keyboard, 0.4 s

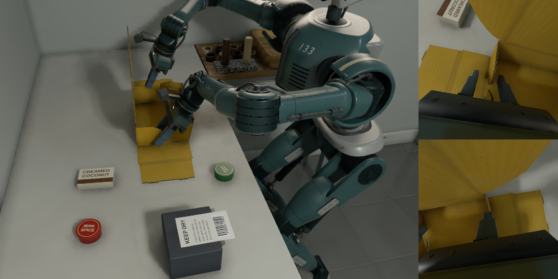R -180 640 1089, -40 91 -10, -23 1 97, 0. L -127 685 864, -61 79 -12, -20 0 98, 42. Base. Camera 718, 2 62 78, 100 -3 0

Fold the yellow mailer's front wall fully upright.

L> a9 f6 s2
